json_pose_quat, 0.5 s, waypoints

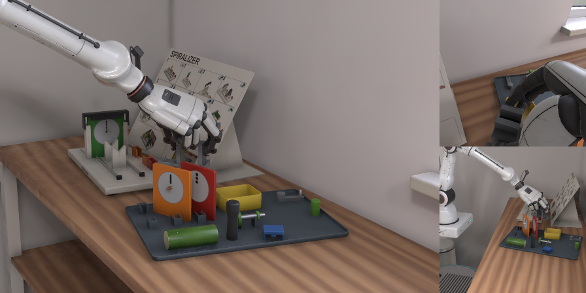R 721 3 965, 33 36 -87, 77 -64 3, 59, tips 22 26 177, 34 106 178, 9 106 178, -14 61 79, -31 59 72. Base. Camera 74 -1493 1450, 42 86 -29, 90 -43 2
{"arm": {"position": [0.721, 0.003, 0.965], "rotation": [0.096, -0.874, -0.416, -0.233], "gripper": 0.059, "thumb": [0.022, 0.026, 0.177], "index": [0.034, 0.106, 0.178], "middle": [0.009, 0.106, 0.178], "ring": [-0.014, 0.061, 0.079], "little": [-0.031, 0.059, 0.072]}, "base": [0.000, 0.000, 0.000]}

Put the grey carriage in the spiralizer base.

{"arm": {"position": [0.643, 0.144, 0.948], "rotation": [0.161, -0.731, -0.632, -0.199], "gripper": 0.044, "thumb": [0.023, 0.052, 0.171], "index": [0.032, 0.094, 0.176], "middle": [0.009, 0.092, 0.174], "little": [-0.030, 0.058, 0.073]}}
